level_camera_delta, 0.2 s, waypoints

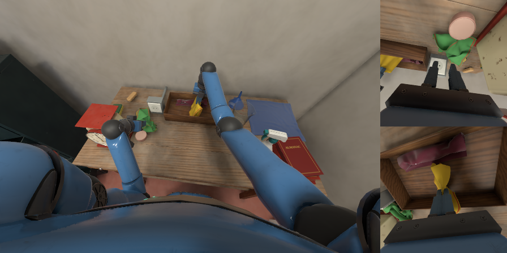R 51 583 581, -17 99 2, 97 17 -15, 4. L -270 568 404, 8 75 66, -99 0 12, 28. Base. Camera 707, 0 83 56, 100 0 0

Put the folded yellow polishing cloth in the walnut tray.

R502501500500500500502 L500500500
